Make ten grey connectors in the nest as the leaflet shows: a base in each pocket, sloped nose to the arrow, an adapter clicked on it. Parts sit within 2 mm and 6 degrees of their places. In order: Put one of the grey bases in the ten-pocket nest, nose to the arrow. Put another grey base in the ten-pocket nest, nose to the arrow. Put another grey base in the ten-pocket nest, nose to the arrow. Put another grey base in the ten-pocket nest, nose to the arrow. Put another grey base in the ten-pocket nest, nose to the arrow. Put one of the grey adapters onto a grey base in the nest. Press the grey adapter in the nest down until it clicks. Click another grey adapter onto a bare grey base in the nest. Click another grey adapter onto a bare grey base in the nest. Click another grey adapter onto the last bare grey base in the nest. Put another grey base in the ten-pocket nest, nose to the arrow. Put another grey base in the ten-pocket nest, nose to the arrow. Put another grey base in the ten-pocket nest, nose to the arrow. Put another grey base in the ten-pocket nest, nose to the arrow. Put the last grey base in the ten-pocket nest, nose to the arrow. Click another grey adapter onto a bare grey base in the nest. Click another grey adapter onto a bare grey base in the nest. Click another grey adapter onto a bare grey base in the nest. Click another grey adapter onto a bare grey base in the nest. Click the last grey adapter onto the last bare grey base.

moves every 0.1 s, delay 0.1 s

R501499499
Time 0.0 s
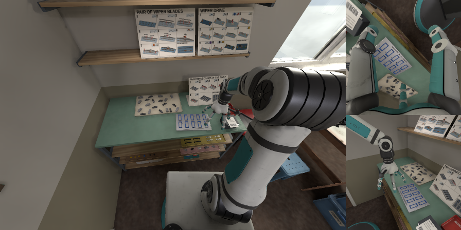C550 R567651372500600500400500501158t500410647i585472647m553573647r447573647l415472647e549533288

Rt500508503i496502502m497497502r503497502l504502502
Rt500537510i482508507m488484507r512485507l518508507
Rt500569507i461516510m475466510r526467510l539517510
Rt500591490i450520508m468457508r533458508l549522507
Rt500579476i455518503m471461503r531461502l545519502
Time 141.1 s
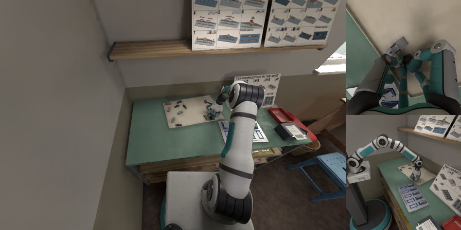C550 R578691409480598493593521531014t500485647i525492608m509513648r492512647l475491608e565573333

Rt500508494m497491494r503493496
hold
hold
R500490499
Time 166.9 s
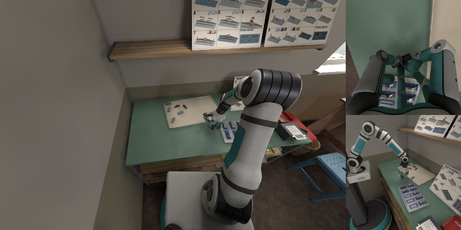C550 R573680376485599495575515565011t500482643i525492608m504509644r488506645l475491608e559546310

R564499487500527501500
R564500486500526502500
R561500486500524502500
R557500488499521502500
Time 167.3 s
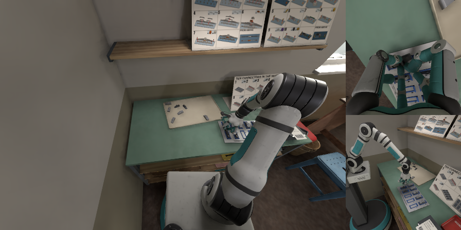C550 R600680370481598502594518530011t500482643i525492608m504509644r488506645l475491608e572548307

R551501489499517501500
R545503490500512501500
R536505492500507500500
R528507493500503500500
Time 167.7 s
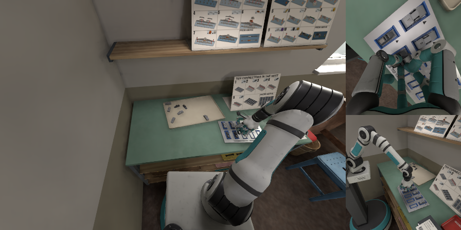C550 R623680366479598506598521505011t500482643i525492608m504509644r488505645l475491608e584553305

R520507495
R513506497
R507504498
hold
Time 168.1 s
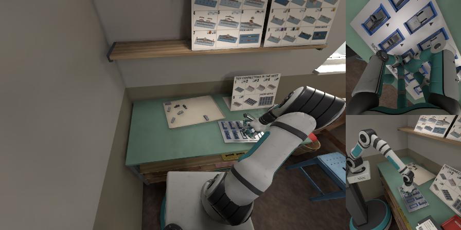C550 R632684364478597507598521502011t500482643i525492608m504509644r488505645l475491608e589558305

R500499499
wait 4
R498499499
hold
hold
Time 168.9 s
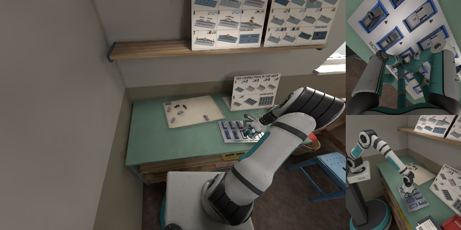C550 R633684364479598507598521503011t500482643i525492608m504509644r488505645l475491608e590558305

hold
R498499500500496495500
R498500501500493490500
R498501501501492488500
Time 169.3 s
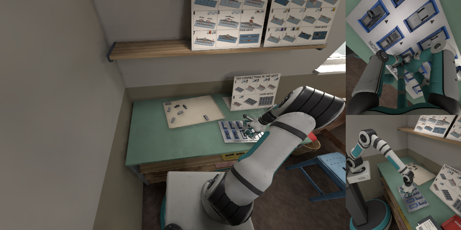C550 R633685364483598506598516506011t500482643i525492608m504509644r488505645l475491608e589557306

R498502500501492489500
R499501500501493491500
R499502500500495493500
R499504500500496495500
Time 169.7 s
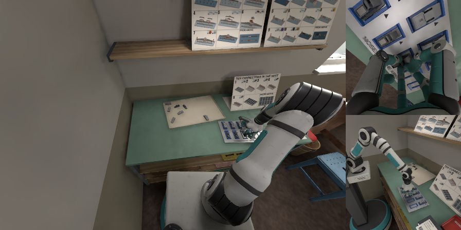C550 R633685365496600506599503516011t500482643i525492608m504509644r488505645l475491608e585554306

R499505501500497497500
R499505499500499498500
R500505499
hold
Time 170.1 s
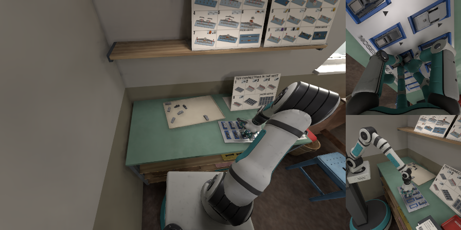C550 R633688365501600506598497520011t500482643i525492608m504509644r488505645l475491608e584554306

R500501499
hold
hold
hold
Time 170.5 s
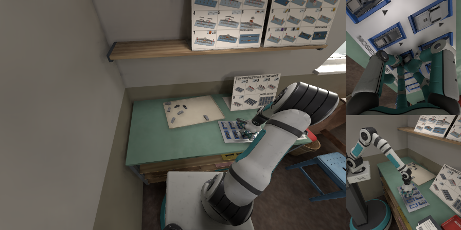C550 R633689365501600506598497520011t500482643i525492608m504509644r488505645l475491608e584555307

Rt500496500m505507500r495507500
Rt500494500
Rt500493500m505507500r495507500
Rt500496501m505507500r496508500
Rt500499502m507507501r498509501
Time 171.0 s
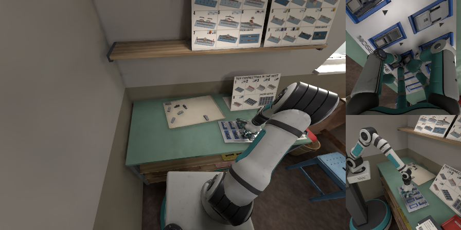C550 R633689365501600506598498520023t500477643i525492608m508514644r484511645l475491608e584555307

Rt500501503m505505502r501507501
Rr502504502
Rt500500501m501500502r503502501
hold
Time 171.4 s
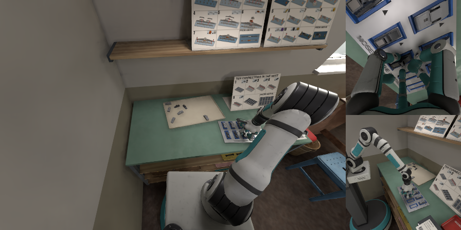C550 R633689365501600506598497520033t500476646i525492608m514520645r483519646l475491608e584555307

hold
R499489499
R498480500
R491478505500499500500
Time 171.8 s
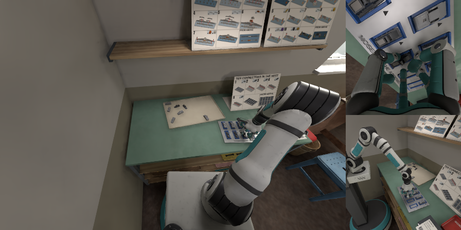C550 R633688365501600506598497520033t500476646i525492608m514520646r485520646l475491608e583554306

R482482511500498500500
R471488519500498500500
R463493526500497500500
R456497530499496500500
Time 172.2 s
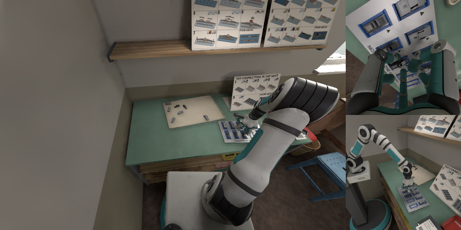C550 R624680371501600506597497522033t500476646i525492608m514520646r485520646l475491608e578550306

R452498532499495500500
R450499533499495501500
R450499533499495501500
R451500533500495500500
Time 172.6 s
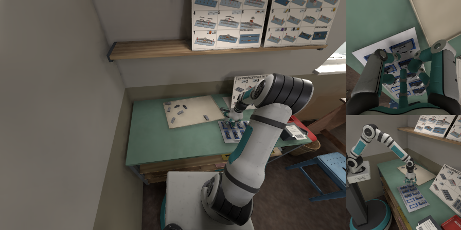C550 R603680385501600504596498529033t500476646i525492608m514520646r485520646l475491608e570551312

R451499534500495500500
R451499534500495501500
R451499533499495501500
R451499533499495500500
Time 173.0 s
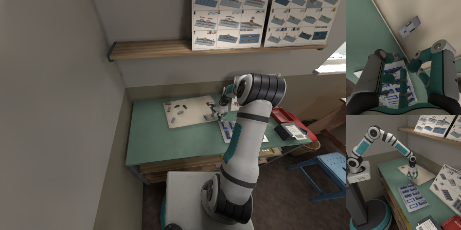C550 R582680400501600503593498536033t500476646i525492608m514520646r485520646l475491608e561554319

R451499534500495500500
R451500533500495501500
R452499533500494501500
R452499533500495501500
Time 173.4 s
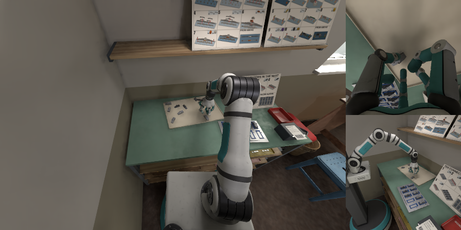C550 R561680415501600501590499543033t500476646i525492608m514520646r485520646l475491608e552561327

R452499533499495500500
R454500531499496500500
R458500529500496501500
R464501525501497501500
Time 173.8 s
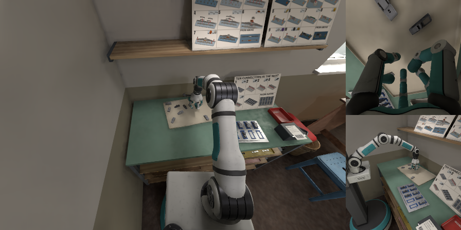C550 R541680429501600500587500549033t500476646i525492608m514520646r486520646l475491608e543572336

R469502521
R475503517500499500500
R481503513
R487503509
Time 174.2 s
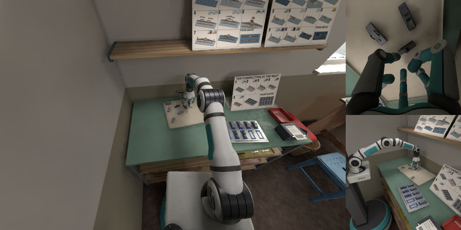C550 R529681437501600500586500552033t500476646i525492608m514520646r486520646l475491608e536584341

R492502505
R497501502
hold
hold
